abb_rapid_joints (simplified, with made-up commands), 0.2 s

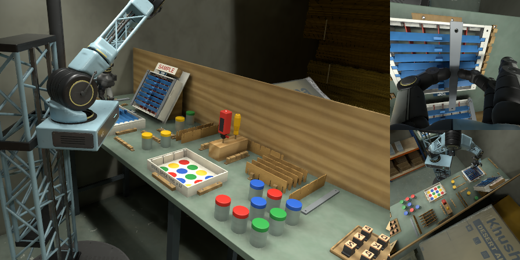R joints -47 47 59 118 -58 40 10, 10 604 125, -11 12 -99, -64 75 16, 13, tips 0 -21 158, 30 108 170, 0 15 160, -30 94 176. Torso joints 565. Base. Camera 481 -1136 672, 2 93 -37, 100 0 6
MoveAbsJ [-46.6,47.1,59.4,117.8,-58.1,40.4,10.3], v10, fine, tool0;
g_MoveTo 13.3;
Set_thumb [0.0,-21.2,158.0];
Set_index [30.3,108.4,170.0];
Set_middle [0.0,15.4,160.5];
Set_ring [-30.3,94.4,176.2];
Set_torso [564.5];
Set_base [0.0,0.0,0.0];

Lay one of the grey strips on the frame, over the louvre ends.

MoveAbsJ [-53.2,50.3,57.7,111.2,-58.6,42.4,12.1], v400, fine, tool0;
g_MoveTo 0.0;
Set_thumb [0.0,-9.2,151.5];
Set_index [30.3,108.7,169.5];
Set_middle [0.0,-4.2,148.6];
